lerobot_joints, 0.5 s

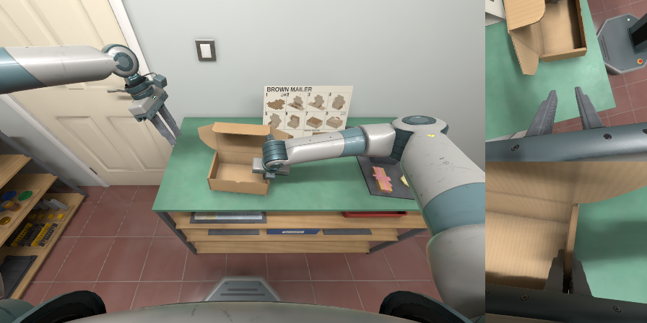R joints 78 29 -104 117 51 -81 101, 567 -103 43, 34 -4 -94, -11 -99 0, 9. L joints 107 49 -109 101 111 -71 -50, 604 246 240, -3 -26 -97, -99 11 0, 36. Torso joints 765. Base. Head 0 50. Camera 134 3 665, 64 0 -77, 0 -100 0
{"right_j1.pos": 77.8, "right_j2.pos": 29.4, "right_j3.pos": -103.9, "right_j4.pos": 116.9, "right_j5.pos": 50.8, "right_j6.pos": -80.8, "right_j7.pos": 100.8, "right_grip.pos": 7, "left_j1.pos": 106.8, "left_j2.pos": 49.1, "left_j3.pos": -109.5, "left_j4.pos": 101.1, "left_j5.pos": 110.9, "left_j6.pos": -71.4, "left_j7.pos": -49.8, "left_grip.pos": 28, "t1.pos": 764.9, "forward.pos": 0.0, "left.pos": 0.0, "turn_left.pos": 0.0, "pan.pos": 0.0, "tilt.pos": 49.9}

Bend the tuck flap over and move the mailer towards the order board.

{"right_j1.pos": 77.8, "right_j2.pos": 29.3, "right_j3.pos": -103.8, "right_j4.pos": 116.9, "right_j5.pos": 50.8, "right_j6.pos": -80.8, "right_j7.pos": 100.9, "right_grip.pos": 0, "left_j1.pos": 106.8, "left_j2.pos": 49.2, "left_j3.pos": -109.5, "left_j4.pos": 101.0, "left_j5.pos": 110.9, "left_j6.pos": -71.4, "left_j7.pos": -50.0, "left_grip.pos": 28, "t1.pos": 765.0, "forward.pos": -11.3, "left.pos": -147.8, "turn_left.pos": 0.1, "pan.pos": 0.1, "tilt.pos": 49.9}
